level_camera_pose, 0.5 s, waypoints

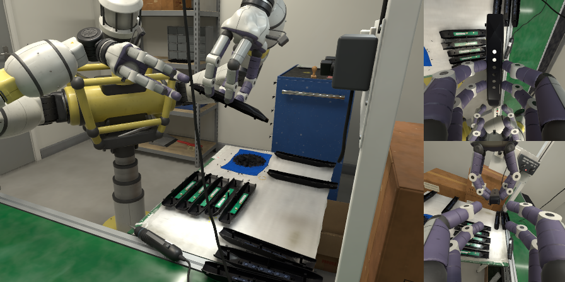R -115 170 932, 83 29 -49, -37 -39 -85, 59, tips 29 -42 235, 29 42 235, -29 42 235, -29 -42 235. L 36 186 855, -33 90 -27, -39 -40 -83, 35, tips 29 30 233, 29 -31 234, -29 -31 234, -29 31 234. Camera 533, 0 35 94, 100 -1 0
R471542483583529451463461415059t500500500i500500500m500500500r500500500 L509546464467590473461460417035t500500500i500500500m500500500r500500500

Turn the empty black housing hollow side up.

R486547474583527450462461416059 L509544465465590473463460416020t500494499i500511497m500511497r500489497
